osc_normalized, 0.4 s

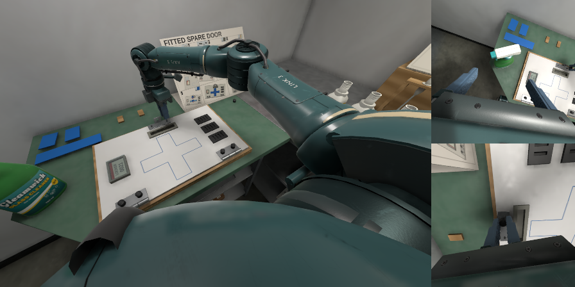R 601 -106 54, 0 1 -100, -98 -19 0, 15. L 396 302 309, 46 7 -88, 14 -99 -1, 105. Base. Head -31 49. Camera 96 -40 418, 56 -34 -76, -52 -86 0

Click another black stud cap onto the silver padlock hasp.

[-0.002, 0.002, -0.082, 0.000, 0.000, 0.000, 1.00, 0.000, 0.000, 0.000, 0.000, 0.000, 0.000, -0.91, 0.000, 0.000, 0.000, 0.000, 0.000]
